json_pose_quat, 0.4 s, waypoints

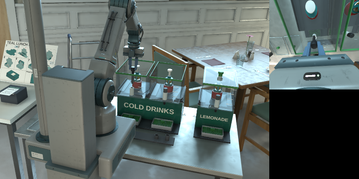R 613 30 1048, 0 0 -100, 4 -100 0, 22. Base. Camera -857 -427 1620, 87 26 -42, 30 -95 3
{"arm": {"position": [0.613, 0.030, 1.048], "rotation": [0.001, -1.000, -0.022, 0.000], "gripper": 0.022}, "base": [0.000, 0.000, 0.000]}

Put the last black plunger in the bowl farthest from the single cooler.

{"arm": {"position": [0.598, 0.029, 1.026], "gripper": 0.000}, "base": [0.000, 0.000, -0.001]}
